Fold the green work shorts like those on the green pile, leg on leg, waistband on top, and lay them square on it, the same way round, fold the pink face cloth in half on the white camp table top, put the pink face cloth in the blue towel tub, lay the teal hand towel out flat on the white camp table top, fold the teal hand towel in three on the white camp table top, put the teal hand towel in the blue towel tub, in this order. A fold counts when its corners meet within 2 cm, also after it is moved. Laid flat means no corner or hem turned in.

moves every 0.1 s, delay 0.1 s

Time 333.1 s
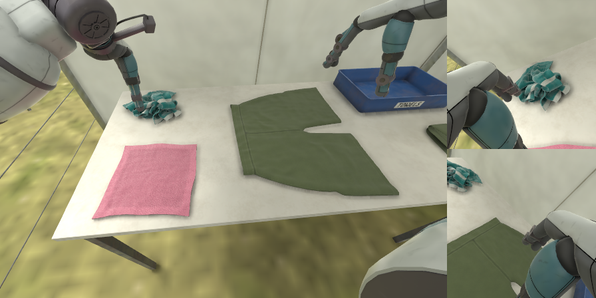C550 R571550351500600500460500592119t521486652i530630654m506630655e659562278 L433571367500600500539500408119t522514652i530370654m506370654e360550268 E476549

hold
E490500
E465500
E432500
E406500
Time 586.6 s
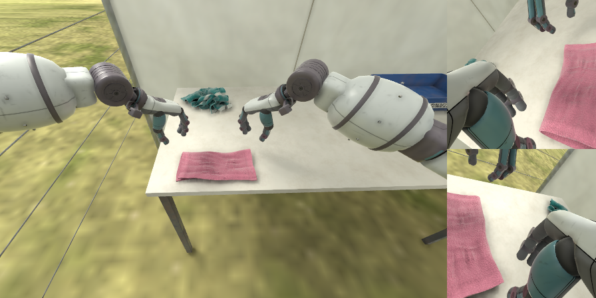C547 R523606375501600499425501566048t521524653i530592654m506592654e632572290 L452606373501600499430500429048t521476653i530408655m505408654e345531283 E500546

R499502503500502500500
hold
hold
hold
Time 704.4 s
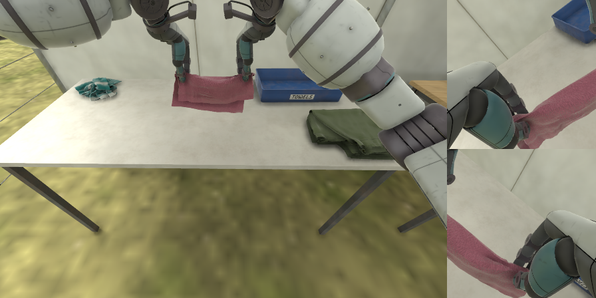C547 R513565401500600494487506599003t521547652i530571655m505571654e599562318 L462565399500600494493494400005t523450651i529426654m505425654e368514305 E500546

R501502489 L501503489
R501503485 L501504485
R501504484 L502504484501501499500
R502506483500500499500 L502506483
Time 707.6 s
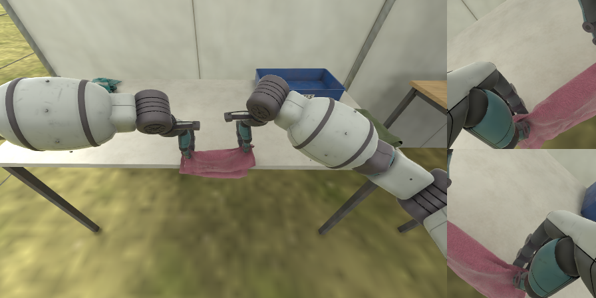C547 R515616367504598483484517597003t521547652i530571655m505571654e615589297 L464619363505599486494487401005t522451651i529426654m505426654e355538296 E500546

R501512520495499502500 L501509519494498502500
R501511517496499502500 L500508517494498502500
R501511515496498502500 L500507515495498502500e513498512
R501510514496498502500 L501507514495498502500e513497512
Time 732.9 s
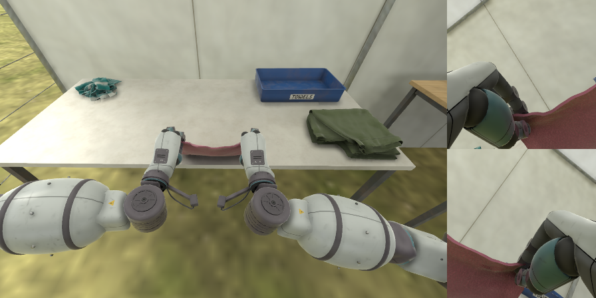C547 R514601356502560580501420560000t518551653i526566655m505562654e625608269 L459601358501561580499580439000t522450652i530433655m506436653e346573275 E500546

R500470508482500501500e491481530 L500470505482500500500e497470510
R499471507482500501500e489480532 L500471505482500500500e499469511
R499470507482500500500e487479532 L500470506482500500500
R500470507482500500500e486478532 L500470506482500500500
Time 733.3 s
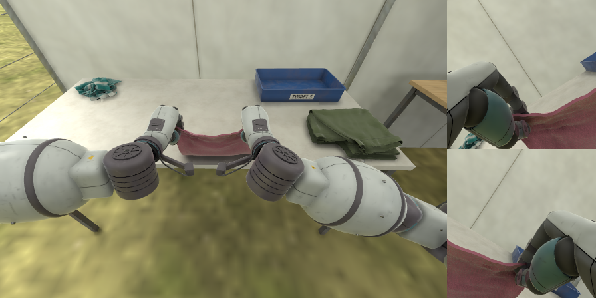C547 R514589359501579561502439579000t518551653i526566655m505562654e622600282 L459589360501579561499561421000t522450652i530433655m506436653e345561279 E500546

R500470507483500500500e484478532 L500470506483500500500
R500470506484500500500e483478530 L500470506483500500500
R500469506484500500500e482478529 L500469506484500500500
R500469506485500500500e481479527 L500469505485500500500
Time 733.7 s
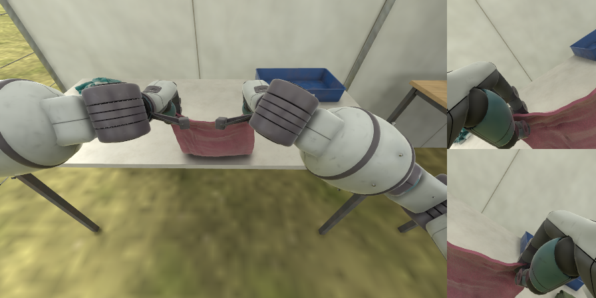C547 R514577361501591540501460591000t518551653i526566656m505562654e616591295 L459577362500592540499540408000t522450652i530433655m506436653e346548284 E500546

R500471505485501500500e481478526 L500471505485500500500
R499472505487501501500m502493496e486473523 L500472505486500500500
R500474505488500500500e494466520 L501474505488500500500
R500476504489500500500e499463517 L501476504490500500500
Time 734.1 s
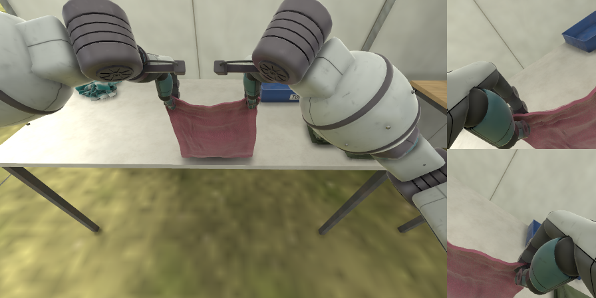C547 R514565362500598521502479598000t518551653i526567656m505563654e609581305 L460565363500598520498520402000t522450652i530433655m506436653e349538289 E500546

R500478503490500500500e501463514 L501478503491500500500
R500485502493500500500e503473508 L500485502493500500500
R501493501 L500493501
hold
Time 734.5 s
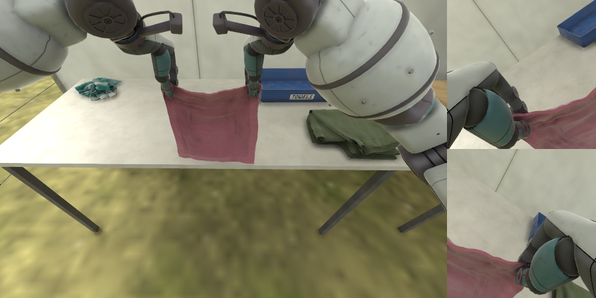C547 R514557363501600509502491600000t518552653i526567656m506563654e609567311 L460557364500600509498509400000t522450652i530433655m506436653e353532293 E500546

R500500500
hold
hold
hold
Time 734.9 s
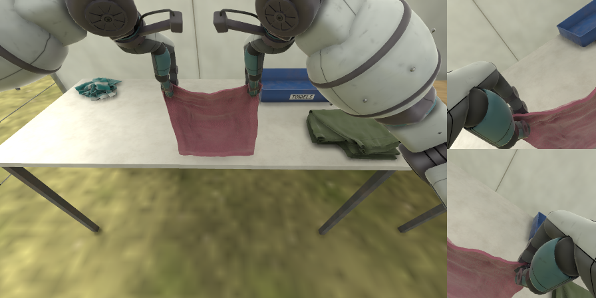C547 R514557363501600509502491600000t518552653i526567656m506563654e609566311 L460557364500600509498509400000t522450652i530433655m506436653e353532293 E500546

hold
hold
hold
hold
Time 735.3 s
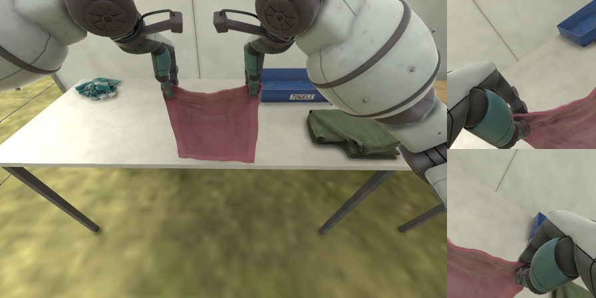C547 R514557363501600509502491600000t518552653i526567656m506563654e609566311 L460557364500600509498509400000t522450652i530433655m506436653e353532293 E500546

hold
hold
hold
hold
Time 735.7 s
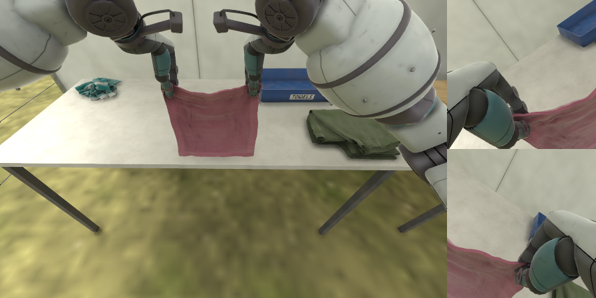C547 R514557363501600509502491600000t518552653i526567656m506563654e609566311 L460557364500600509498509400000t522450652i530433655m506436653e353532293 E500546

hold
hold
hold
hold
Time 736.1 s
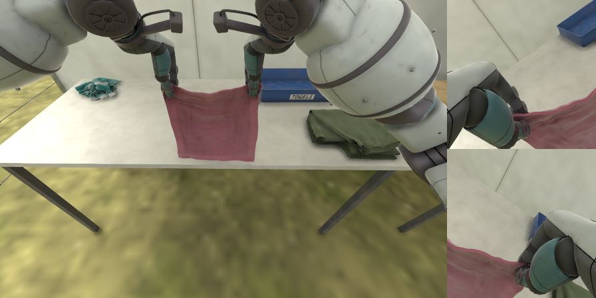C547 R514557363501600509502491600000t518552653i526567656m506563654e609566311 L460557364500600509498509400000t522450652i530433655m506436653e353532293 E500546

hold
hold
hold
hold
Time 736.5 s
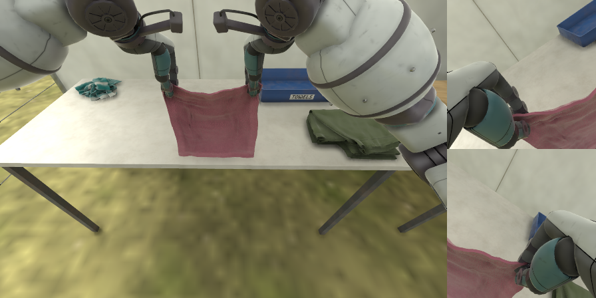C547 R514557363501600509502491600000t518552653i526567656m506563654e609566311 L460557364500600509498509400000t522450652i530433655m506436653e353532293 E500546

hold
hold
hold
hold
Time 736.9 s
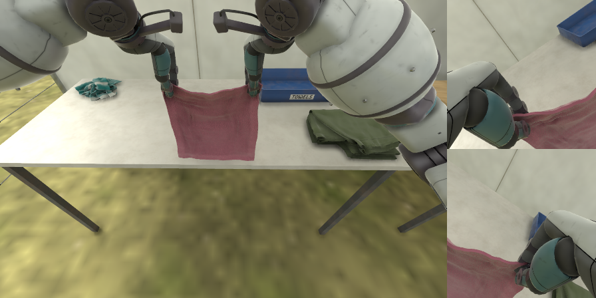C547 R514557363501600509502491600000t518552653i526567656m506563654e609566311 L460557364500600509498509400000t522450652i530433655m506436653e353532293 E500546

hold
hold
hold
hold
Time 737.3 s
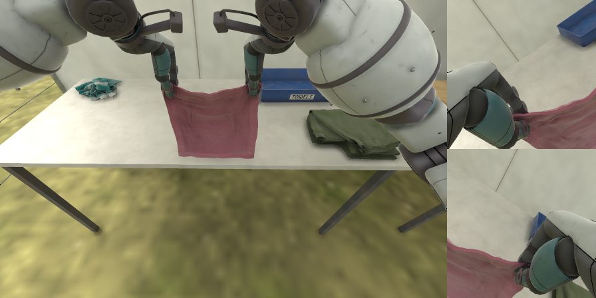C547 R514557363501600509502491600000t518552653i526567656m506563654e609566311 L460557364500600509498509400000t522450652i530433655m506436653e353532293 E500546

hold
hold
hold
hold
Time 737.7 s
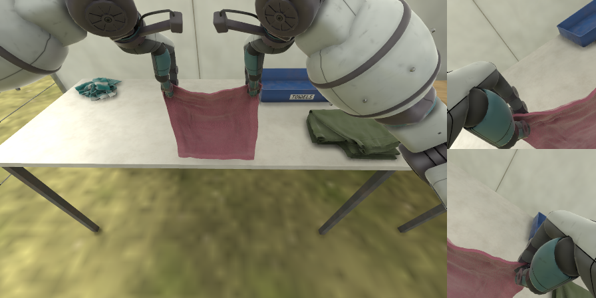C547 R514557363501600509502491600000t518552653i526567656m506563654e609566311 L460557364500600509498509400000t522450652i530433655m506436653e353532293 E500546

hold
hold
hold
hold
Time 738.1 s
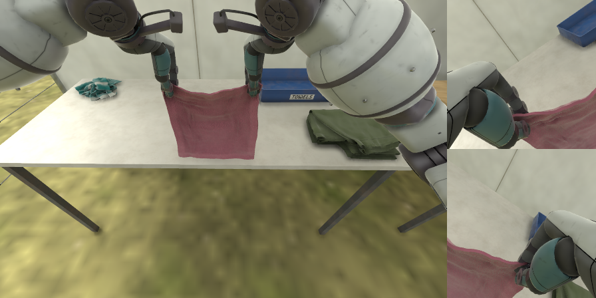C547 R514557363501600509502491600000t518552653i526567656m506563654e609566311 L460557364500600509498509400000t522450652i530433655m506436653e353532293 E500546

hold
L500501500
R500503498499500500500e503498499 L499504497499500501500
R501507495498500500500e508495497 L498507494498500501500
R501510493498500500500e509495496 L499509493498500500500
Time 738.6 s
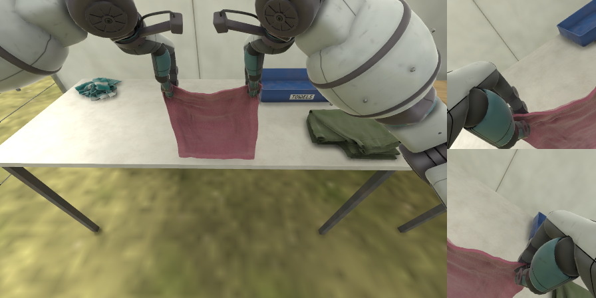C547 R514558362501600508502492600000t518552653i526567656m506563654e609566311 L460558363500600508498508400000t522450652i530433655m506436653e353532293 E500546

R501511491497500501500e510495495 L499511492497500500500
R501512492497500501500e512492494 L499513492497500500500
R501513493497500500500e514488494 L499514492497500500500
R501514495497500500500e514486494 L499514494497500500500
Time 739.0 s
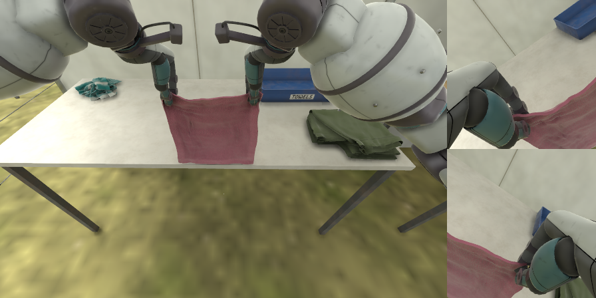C547 R514562359500600505502495600000t518552653i526567656m506563654e614563309 L459563360499600505498505400000t522450652i530433655m506436653e352534292 E500546

R501516496496500501500e515486493 L499515496496500500500
R501517498496500501500e512487494 L499517498
R501519500e511489494 L499519500497500500500
R500521501498500500500e507497495 L499521501497500500500
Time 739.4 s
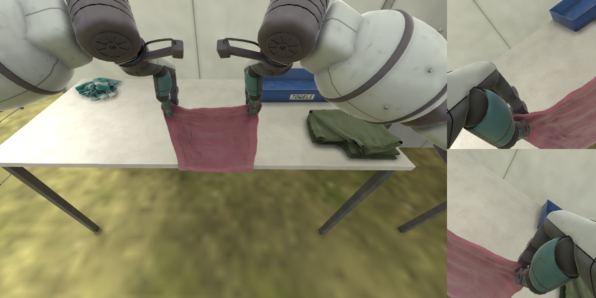C547 R515569357500600500502500600000t518552653i526567656m506563654e619557306 L459569358499600500498500400000t522450652i530433655m506436653e351536291 E500546

R500521500497500500500e504505496 L500522501498500500500
R500521500497500501500 L500522500498500500500
R501521501497500500500 L500521500498500500500
R501518503498500500500 L499518503498500500500
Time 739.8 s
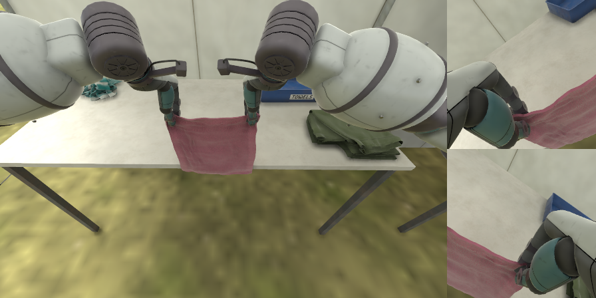C547 R515578357500600497502503600000t518552653i526567656m506563654e622558305 L458579358499600496498496400000t522450652i530433655m506436653e351540291 E500546

R500516506498500500500 L499517505497500500500
R501514511498500500500 L500514511
R501513517498500500500 L500513517498500500500
R501512522498500501500 L500512521497500500500
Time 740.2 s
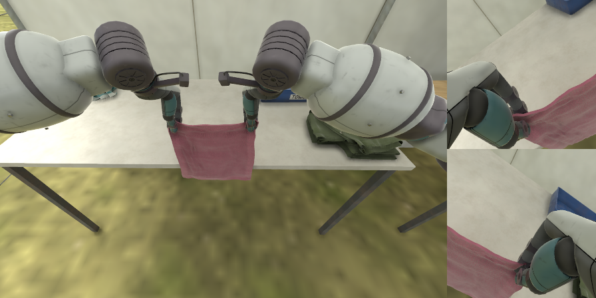C547 R515586360500600493502507600000t518552653i526567656m506563654e621563304 L458586361499600493498493400000t522450652i530433655m506436653e353544292 E500546

R500511524497500501500e495501504 L499511524
R501510525497500500500 L500510525498500500500e508501509
R501510524 L499510525498500500500
R501510522499500500500 L500509523499500500500
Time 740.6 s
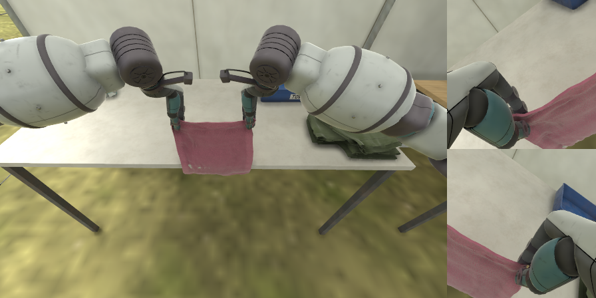C547 R515590369499599489502511599000t518552653i526567656m506563654e619563305 L458591369499599489498489401000t522450652i530433655m506436653e355545295 E500546

R500510520499500500500 L500511520499500500500
R500509519499500500500 L500510519499500500500
R501509518499500500500 L500510519499500500500
R501509518499500500500 L500509518499500500500
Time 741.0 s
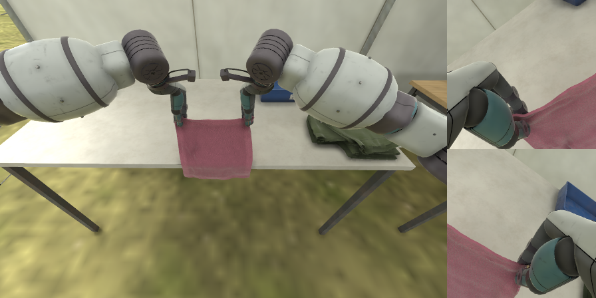C547 R515595378500599487502513599000t518552653i526567656m506564654e616564307 L458595379499599486498486401000t522450652i530433655m506436653e359547299 E500546

R501509518 L500509517
R500508517499500500500 L500508517499500500500e508500507
R500507516 L500507516
R500506516e492506503 L500505516
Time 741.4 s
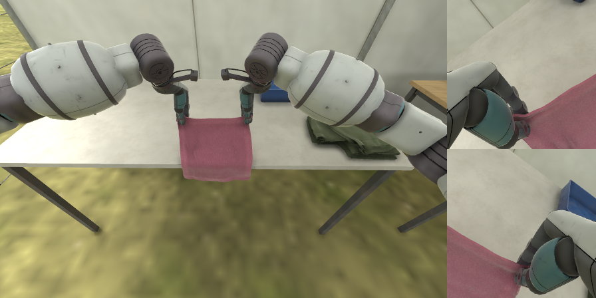C547 R516599386500599484501516599000t518552653i526567656m506564654e612566310 L459599387499599484498484401000t522450652i530433655m506436653e364549303 E500546

R501506514499500500500e492508503 L500506514500500500500
R501505513e494504503 L500505514
R501505513 L499504513
R500504512 L500503512499500500500
